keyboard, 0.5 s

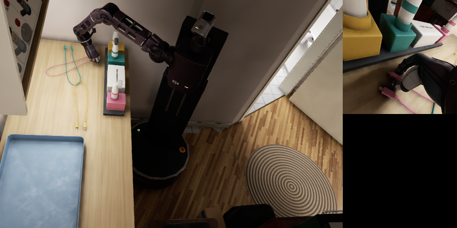R -152 1274 1342, 10 96 25, 67 12 -73, 24, tips 12 21 104, 20 58 105, 5 57 105, -8 34 55, -18 33 50. Base. Camera 1290, 19 77 61, 97 -24 0

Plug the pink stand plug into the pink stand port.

> d1 w1 q1 x13 thumb 1 2 0 index -1 -2 1 middle 0 -2 0 little 0 0 1
